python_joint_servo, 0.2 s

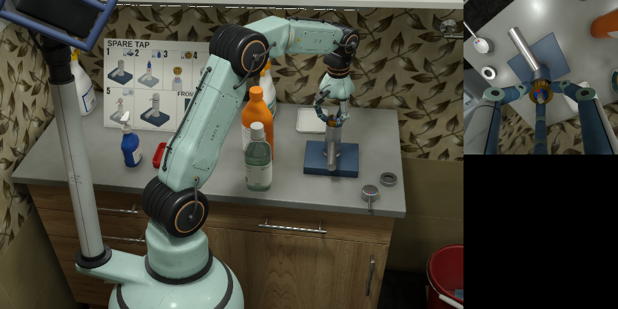R joints 31 25 79 5 67 -71, 466 -279 163, 0 -1 -100, 79 62 0, 34, tips 0 -25 146, 22 13 146, -22 12 146. Torso joints 236. Camera -781 -447 1069, 72 28 -64, 32 -94 -6
arm.servo_j([0.543, 0.434, 1.387, 0.090, 1.172, -1.235])
arm.gripper.move(0.034)
arm.move_thumb(0.000, -0.025, 0.146)
arm.move_index(0.022, 0.013, 0.146)
arm.move_middle(-0.022, 0.012, 0.146)
torso.move(0.236)

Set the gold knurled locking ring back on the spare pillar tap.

arm.servo_j([0.546, 0.441, 1.377, 0.098, 1.184, -0.796])
arm.gripper.move(0.019)
arm.move_thumb(0.000, -0.004, 0.136)
arm.move_index(-0.004, -0.001, 0.131)
arm.move_middle(0.002, -0.003, 0.132)
